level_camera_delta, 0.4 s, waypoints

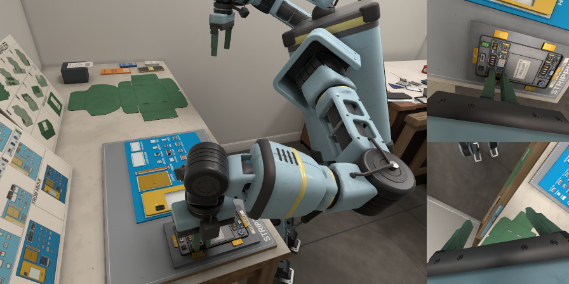R 41 247 986, 0 100 0, -42 0 -91, 110. L 0 479 332, -2 100 6, 94 0 35, 12. Base. Camera 518, 3 56 83, 100 -5 0

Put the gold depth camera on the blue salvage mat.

R500500500 L500502500499500500495 B500500500
